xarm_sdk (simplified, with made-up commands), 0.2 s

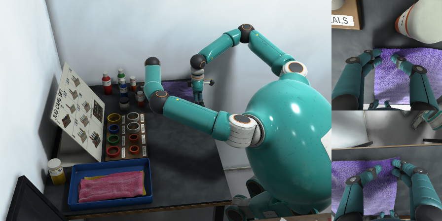R 482 -43 19, -1 1 -100, -71 71 1, 22, tips 0 -20 146, 12 19 147, -12 18 147. L 637 98 19, 0 0 -100, 71 -71 0, 21, tips 0 18 146, 12 -20 148, -12 -18 147. Base. Camera -344 1166 1110, 51 -60 -61, -77 -63 -3
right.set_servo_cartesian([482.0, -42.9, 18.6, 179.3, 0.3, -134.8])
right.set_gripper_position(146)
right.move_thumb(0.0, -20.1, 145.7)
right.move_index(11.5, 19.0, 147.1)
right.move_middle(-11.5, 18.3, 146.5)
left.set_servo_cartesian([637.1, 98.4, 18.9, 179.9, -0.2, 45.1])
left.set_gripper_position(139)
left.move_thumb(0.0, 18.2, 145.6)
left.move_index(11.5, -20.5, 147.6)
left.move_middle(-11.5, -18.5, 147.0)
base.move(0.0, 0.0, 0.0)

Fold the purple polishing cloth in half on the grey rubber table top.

right.set_servo_cartesian([485.3, -46.3, 16.7, 179.6, 0.2, -134.8])
right.set_gripper_position(81)
right.move_thumb(0.0, -15.1, 145.7)
right.move_index(11.5, 12.5, 146.7)
right.move_middle(-11.5, 13.2, 146.5)
left.set_servo_cartesian([640.9, 95.0, 16.9, 179.7, -0.1, 45.0])
left.set_gripper_position(84)
left.move_thumb(0.0, 13.2, 145.6)
left.move_index(11.5, -18.4, 146.5)
left.move_middle(-11.5, -12.4, 147.0)
